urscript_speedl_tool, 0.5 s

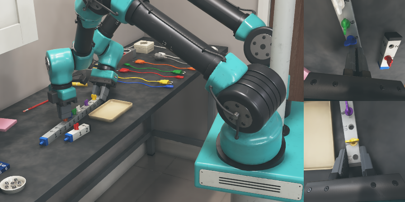R -222 691 1635, -24 78 -58, -92 0 40, 25. L -315 664 1428, 0 100 0, 67 0 -75, 3. Camera 714, -1 40 92, 100 3 0

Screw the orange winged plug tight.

speedl(in_tool([0.000, 0.000, 0.000, 0.00, 0.00, 0.00]), a=5) # right
rq_move(255) # right
speedl(in_tool([0.000, 0.000, 0.000, 0.00, 0.00, 1.99]), a=5) # left
rq_move(255) # left
